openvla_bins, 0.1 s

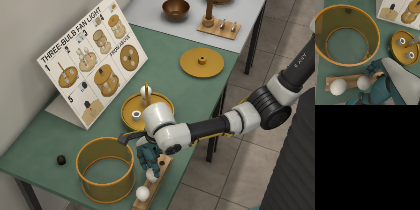R -18 191 1210, 19 91 37, -44 -26 86, 48, tips 15 15 124, 24 78 125, 6 78 125, -10 40 66, -21 39 60. Base. Camera 1115, -1 -66 -75

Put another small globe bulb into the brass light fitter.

128 130 130 128 128 128 106 128 129 128 128 127 128 128 128 128 128 128 128 128 128 128 128 128 128
